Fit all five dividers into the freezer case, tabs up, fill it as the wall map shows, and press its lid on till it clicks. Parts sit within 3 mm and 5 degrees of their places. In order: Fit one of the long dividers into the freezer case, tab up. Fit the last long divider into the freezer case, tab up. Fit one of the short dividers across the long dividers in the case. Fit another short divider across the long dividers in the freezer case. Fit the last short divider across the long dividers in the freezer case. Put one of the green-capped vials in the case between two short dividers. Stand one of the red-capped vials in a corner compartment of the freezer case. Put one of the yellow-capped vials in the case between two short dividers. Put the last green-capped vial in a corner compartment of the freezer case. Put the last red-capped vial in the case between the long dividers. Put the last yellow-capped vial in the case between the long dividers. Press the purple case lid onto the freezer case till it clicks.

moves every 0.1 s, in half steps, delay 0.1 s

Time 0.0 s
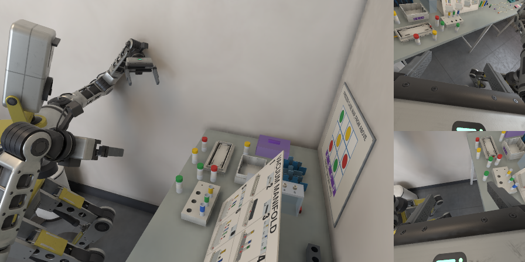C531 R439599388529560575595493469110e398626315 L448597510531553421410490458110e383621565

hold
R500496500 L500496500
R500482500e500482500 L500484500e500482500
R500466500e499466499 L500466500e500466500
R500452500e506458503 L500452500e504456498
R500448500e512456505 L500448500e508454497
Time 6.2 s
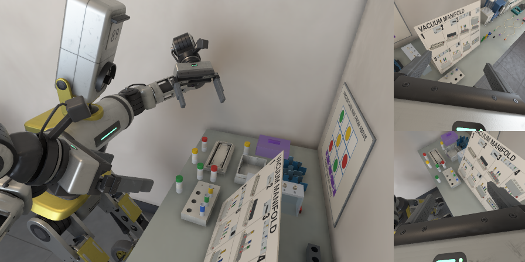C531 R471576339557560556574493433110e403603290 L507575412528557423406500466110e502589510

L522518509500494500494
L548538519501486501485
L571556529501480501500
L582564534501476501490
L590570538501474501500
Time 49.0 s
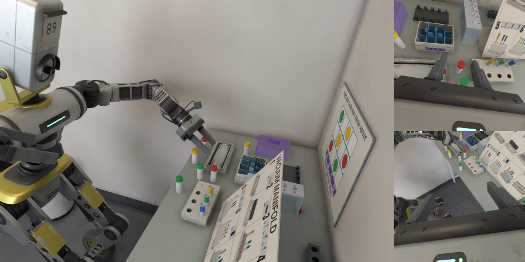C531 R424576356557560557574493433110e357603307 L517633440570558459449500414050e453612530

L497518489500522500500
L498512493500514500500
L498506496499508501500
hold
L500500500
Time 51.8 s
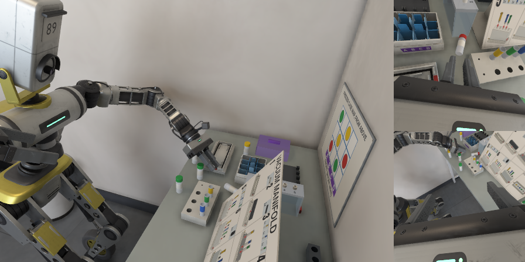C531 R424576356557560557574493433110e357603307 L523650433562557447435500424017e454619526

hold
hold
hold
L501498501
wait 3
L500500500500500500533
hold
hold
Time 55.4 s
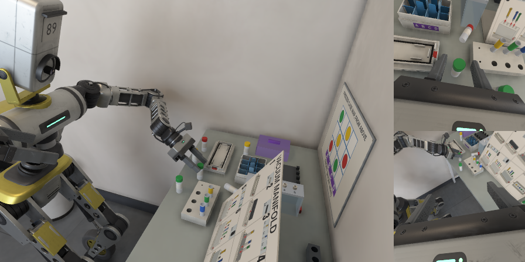C531 R424576356557560557574493433110e357603307 L510651436574558464456500410049e453622526

hold
hold
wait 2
L500474500
L507448501
L531430504500502500500
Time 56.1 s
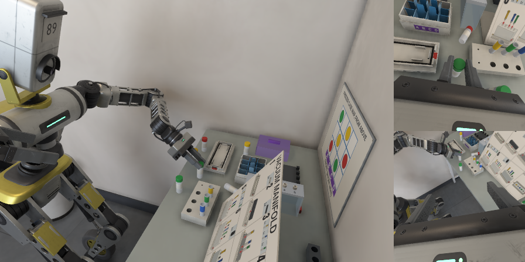C531 R424576356557560557574493433110e357603307 L510647436574558464456500410023e454621526

L557428506500506500500
L581440509500508500500
L594456513500510500500
L601466514499510499500e515476484
L601468514499510499500
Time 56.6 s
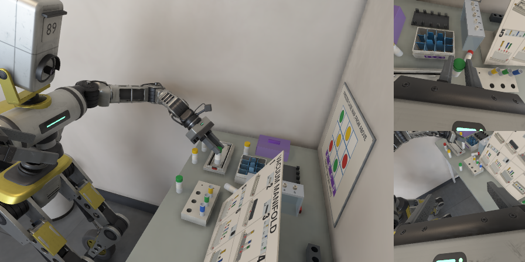C531 R424576356557560557574493433110e357603307 L529632438571558460451500413023e457614524

L601468514500510500500
L595474511500510500500
L568500508
L538526505500502497500
L514526502
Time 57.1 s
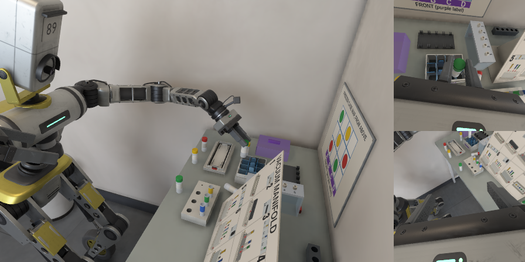C531 R424576356557560557574493433110e357603307 L552628441568558454444499417023e462610515

L504512501
hold
hold
L497518500503502500500
L497532500504502501500
L499538501
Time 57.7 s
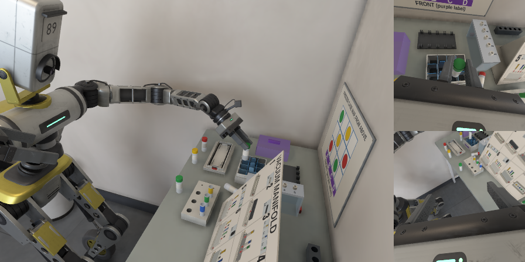C531 R424576356557560557574493433110e357603307 L553631441568557454444501417023e462612514

L500534500
L500534500
L500534500
L500538500
L500540500
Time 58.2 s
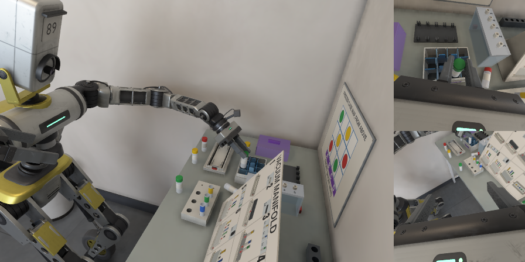C531 R424576356557560557574493433110e357603307 L552641441567558455443501418023e462615514

L500540500
L500532500
L500520500
hold
hold
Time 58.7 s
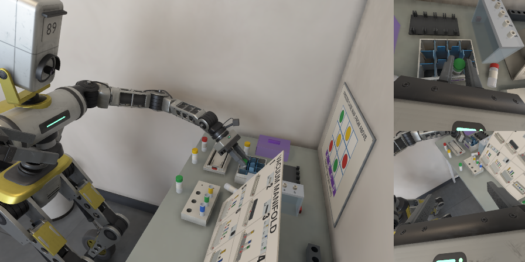C531 R424576356557560557574493433110e357603307 L553650441567558455443501418023e461619513

hold
L499500501500500500510
hold
L500500500
hold
L499488499
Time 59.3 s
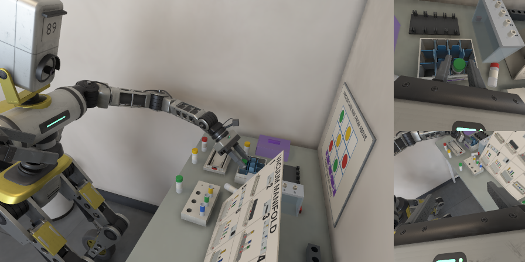C531 R424576356557560557574493433110e357603307 L552650441567558455443501418033e461619514

L499466499
L491452489505504507500
L475454471511508515500
L463470458515510522500
L458490454518510525500
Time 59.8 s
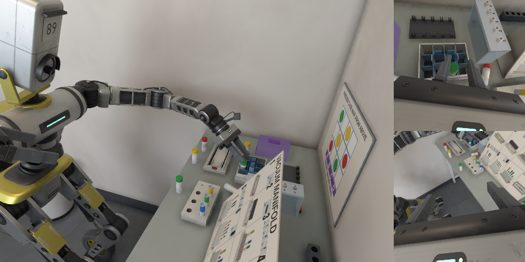C531 R424576356557560557574493433110e357603307 L550642438563563455441501419033e463614512

L460508455520510526503
L461524457520512526500
L464536462521512525504
L464544465519510523500
L470540470517508520500
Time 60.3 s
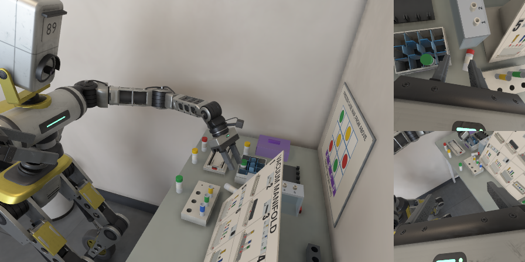C531 R424576356557560557574493433110e357603307 L539645427542583463433501426039e467610499

L478530477513506515500
L485518487509504508500
L494508495504502504500
hold
hold
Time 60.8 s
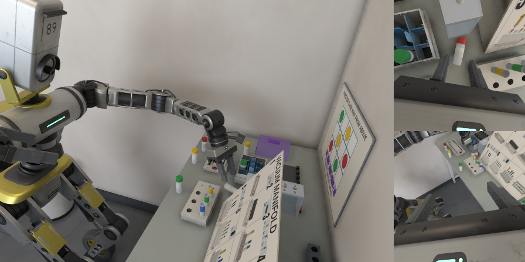C531 R424576356557560557574493433110e357603307 L534652422530591470429500429039e468610490

hold
L505516494
L509532490
L512544487
L514546488499500499500
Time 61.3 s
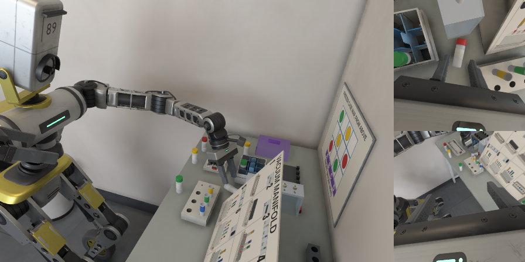C531 R424576356557560557574493433110e357603307 L535655421530591471429500429039e468611488

L511540491
L505528494
L503516497
L501510499
hold
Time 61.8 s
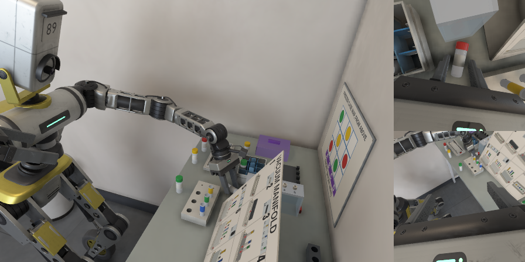C531 R424576356557560557574493433110e357603307 L537664419530590470429500429039e467614484

hold
L500500500499500501478
hold
L500500500500500500500
hold
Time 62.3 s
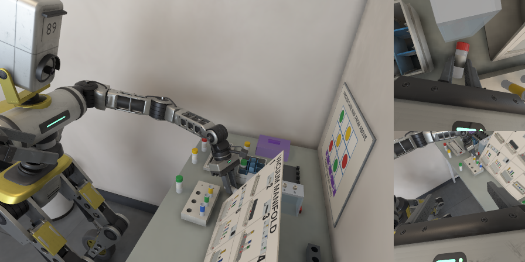C531 R424576356557560557574493433110e357603307 L537664419530590469429499429022e467614484

hold
hold
L493480507
L482460516500498500500
L462448527500490500500
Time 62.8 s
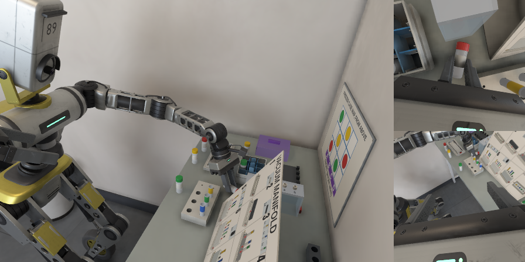C531 R424576356557560557574493433110e357603307 L536661419530590470429500429022e468614485

L444450535500484500500
L430458544500480500500
L423470549501476501500
L419490551500474503500
L419510548500474503500e479498565
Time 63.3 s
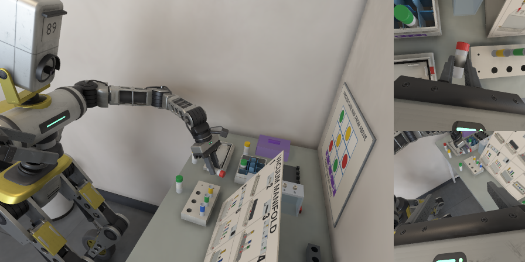C531 R424576356557560557574493433110e357603307 L520651430536590475443500418022e466611504

L423528546501476501500
L431540540501480501500
L455546526500488503500
L481542512499494501500
L494532503
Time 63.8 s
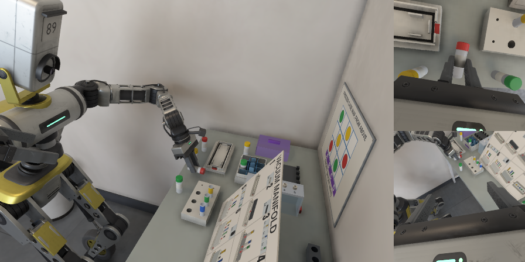C531 R424576356557560557574493433110e357603307 L504659440538591482457500410022e460613518

L497520500
L500514500
L500512500
L500508500
hold
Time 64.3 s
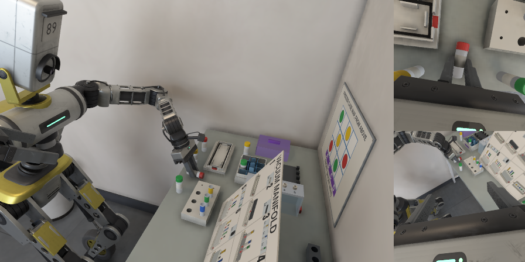C531 R424576356557560557574493433110e357603307 L503664440538591482458500409022e459615519

hold
L500500500500500500518
hold
hold
hold
L500496500
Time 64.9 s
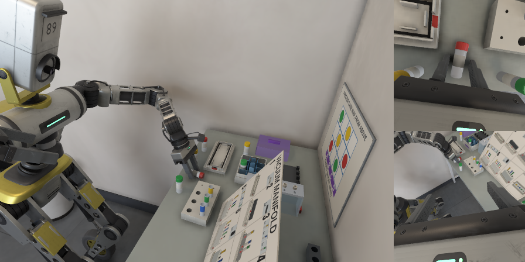C531 R424576356557560557574493433110e357603307 L503664440538590482458500409040e459615519

L501478499501500501500
L504458498503500506500
L510456495508500515500
L514468494512500525500
L518480492514500529500
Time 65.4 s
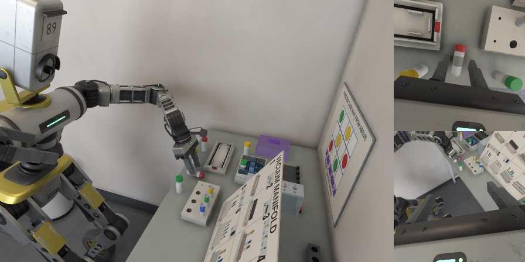C531 R424576356557560557574493433110e357603307 L504657440534593484458500409040e461612516

L518490492514500532500
L515494492514500532500
L515494492516500530500
L518494492516500530500
L518494492516500530500
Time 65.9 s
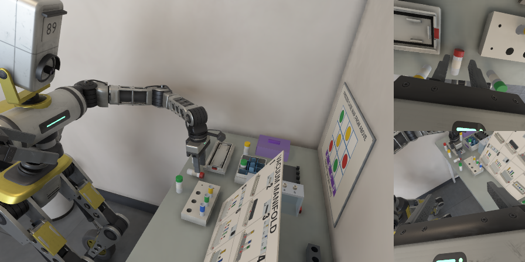C531 R424576356557560556574493433110e357603307 L509654438506600497458500409040e467608500

L517494494514498529500
L517494494513498528500
L515496495511500524500
L510496498508500515500
L504498501505500507500
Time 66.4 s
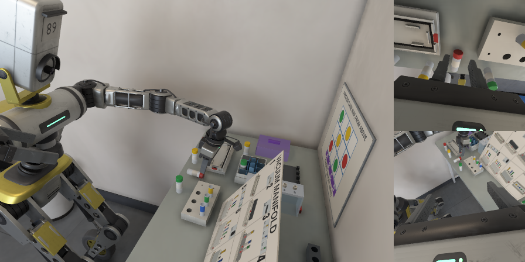C531 R424576356557560556574493433110e357603307 L513653436479597510457500410040e468603476

L501500501
hold
hold
L495514506500498500500
L488528510
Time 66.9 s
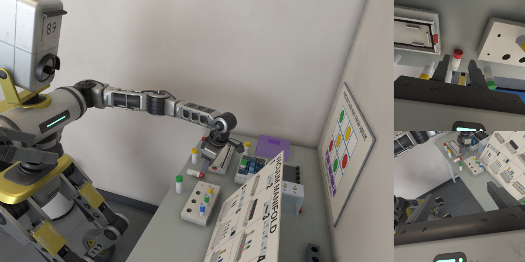C531 R424576356557560557574493433110e357603307 L513652435476596512457500410040e467603471

L484542512500498500500
L485546511499498499500
L492542506
L499530501
L501518499
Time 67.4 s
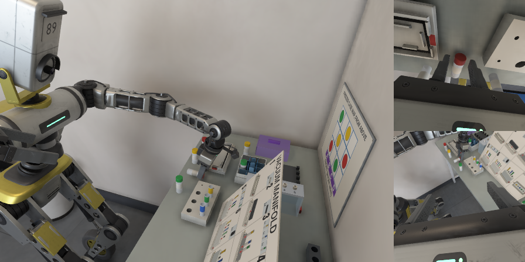C531 R424576356557560557574493433110e357603307 L510662438477597511459500409040e468609479

L501508499
L500504500
hold
hold
L500500500500500500479
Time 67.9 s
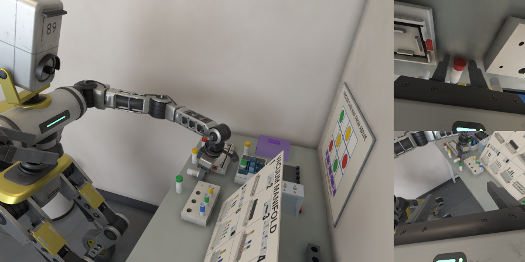C531 R424576356557560557574493433110e357603307 L510665438477597511459500409040e468610479

hold
hold
hold
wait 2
L501472501
L506444503498500496500
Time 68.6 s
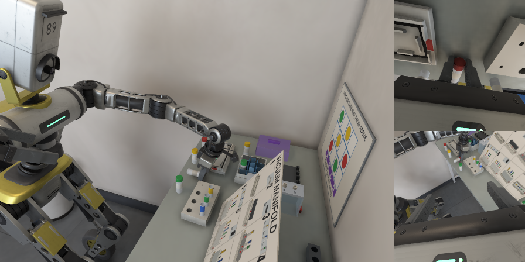C531 R424576356557560557574493433110e357603307 L510665438477597511459500409023e468610479

L519430509492504485500
L529438516488508475500
L536452522483510468500
L538468521483510465500
L538476521481510467500
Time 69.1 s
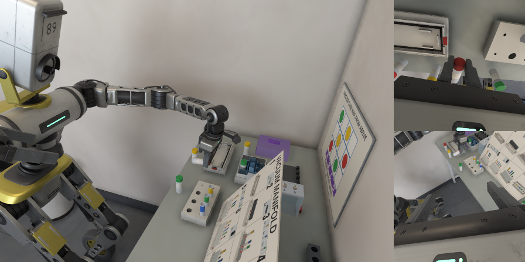C531 R424576356557560557574493433110e357603307 L516650441493600503454500411023e469604490

L538478521483510468500
L538480521482510470500
L536480520480510468500
L536478520480510468500
L536478520479510470500
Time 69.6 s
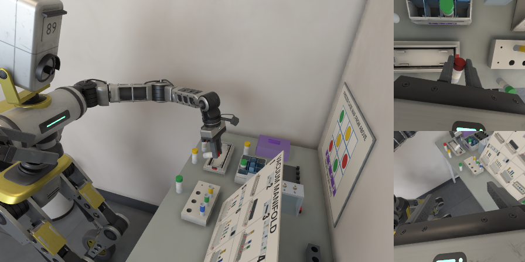C531 R424576356557560557574493433110e357603307 L526644446522596486446500416023e466604507

L538476518479510470500
L535476518479510470500
L535476518477510469500
L533476520476510470500
L533474520475512471500
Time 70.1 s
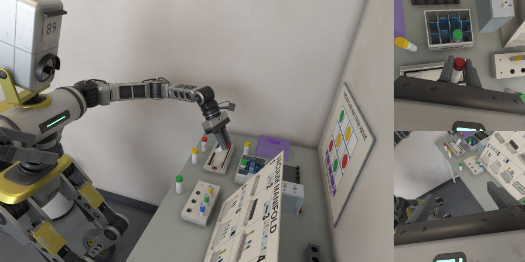C531 R424576356557560557574493433110e357603307 L535638451545582465439500421023e460607520

L533472520476512473500
L533474520476510473500
L533474520475510471500
L533474520473510473500
L531472520473510473500
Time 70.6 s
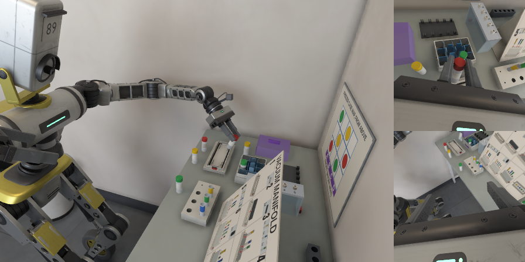C531 R424576356557560557574493433110e357603307 L544631456559558443431500428023e454612529

L531476520475510474500
L528482520473510476500
L522502515479508481500
L515520511487504488500
L506518503
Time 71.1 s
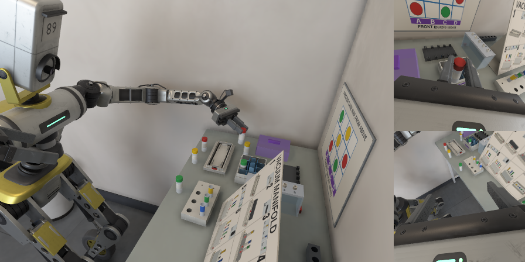C531 R424576356557560557574493433110e357603307 L552626461563529428425499434023e452619529

hold
hold
hold
L512504484501500499500
L525510469
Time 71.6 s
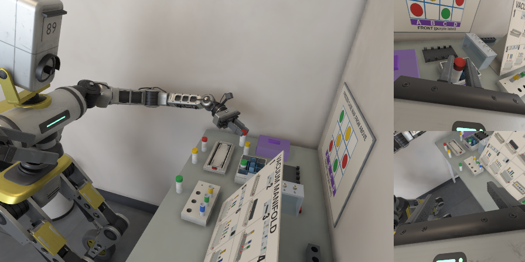C531 R424576356557560557574493433110e357603307 L553628462563526427424499435023e451622529

L525524469501500499500
L516534482
L507538493
L503536497
L500534500
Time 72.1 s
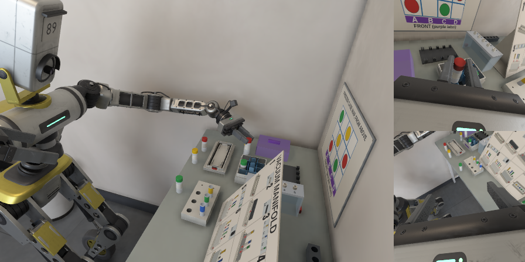C531 R424576356557560557574493433110e357603307 L557635456563526427424501435023e455625521

L500536500
L500538500
L500540500
L500540500
L500534500
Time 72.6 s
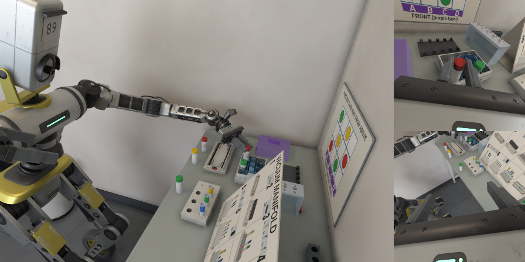C531 R424576356557560557574493433110e357603307 L557645456563526427424501435023e454630519

L500520500
hold
hold
L500500500
L500500500500500500510
hold
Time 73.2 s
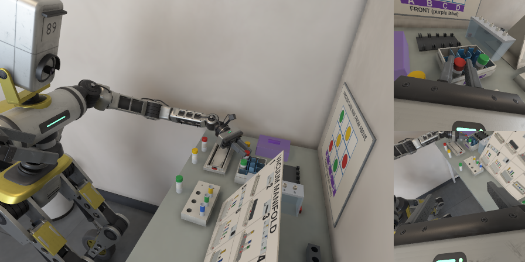C531 R424576356557560557574493433110e357603307 L557650456563526427424501435023e454633517

hold
hold
L500496500
L500476503
L501454511503498503507
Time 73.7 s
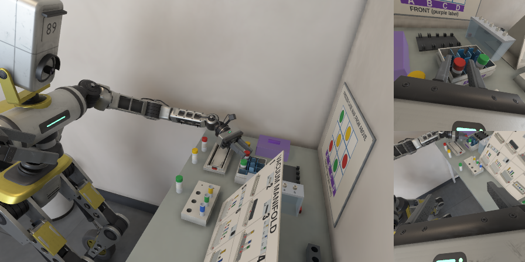C531 R424576356557560557574493433110e357603307 L557649456563526427424501435033e454633517

L498452538510494509500
L496462567518488516509
L497476584521484522500
L497486584521484522503
L496494570518488519500
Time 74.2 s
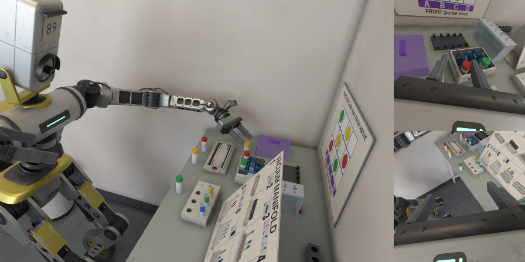C531 R424576356557560557574493433110e357603307 L557639468565540436429501429047e453620527

L497496551512492514500
L498498526506494508500
L499500510
hold
hold
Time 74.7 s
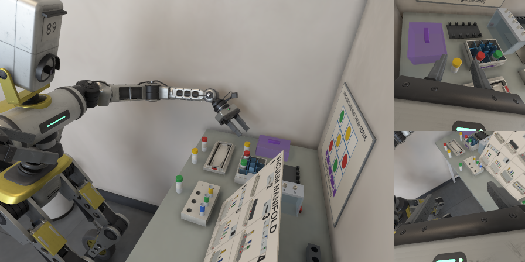C531 R424576356557560557574493433110e357603307 L556638480564553445435500424050e452615531

L509514490
L519528482
L524542476
L525546479500502500500
L516542485
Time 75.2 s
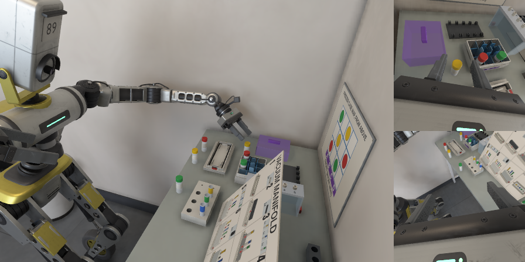C531 R424576356557560557574493433110e357603307 L559643477564553445435500424050e454617526

L510530492
L504518498
L501510499
hold
hold
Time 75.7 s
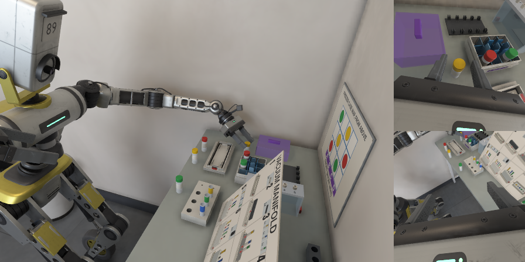C531 R424576356557560557574493433110e357603307 L562651475564553444434500425050e456620522

L500500500
L500500500500500500469
hold
L500500500
hold
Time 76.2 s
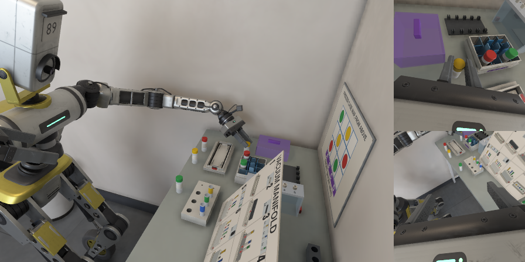C531 R424576356557560557574493433110e357603307 L562651474564553444434500425023e457620521

hold
hold
L500476500
L498448496500498500500
L496422483500492500500
L493414466500488500500
